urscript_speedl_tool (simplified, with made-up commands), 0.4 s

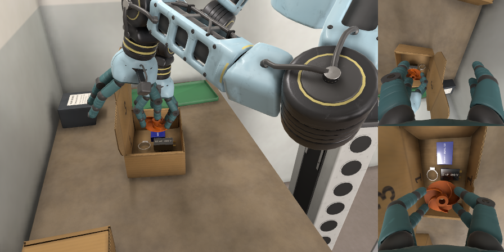R -95 432 685, -12 99 0, 99 12 8, 50, tips 19 -34 131, 19 32 131, -19 31 131, -19 -32 131. L -134 304 532, -32 94 15, -91 -25 -33, 112, tips 19 66 131, 19 -66 131, -19 -66 131, -19 66 131. Base. Camera 554, 0 55 83, 100 1 0

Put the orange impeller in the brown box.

right: speedl(in_tool([-0.036, -0.002, 0.000, -0.01, -0.01, -0.02]), a=5)
right: rq_move(175)
right: set_thumb([0.000, 0.000, 0.000])
right: set_index([0.000, 0.000, 0.000])
right: set_middle([0.000, 0.000, 0.000])
right: set_ring([0.000, 0.000, 0.000])
left: speedl(in_tool([0.001, 0.000, 0.000, 0.00, 0.00, 0.00]), a=5)
left: rq_move(0)
left: set_thumb([0.000, 0.000, 0.000])
left: set_index([0.000, 0.000, 0.000])
left: set_middle([0.000, 0.000, 0.000])
left: set_ring([0.000, 0.000, 0.000])
set_base([0.000, 0.000, 0.000])
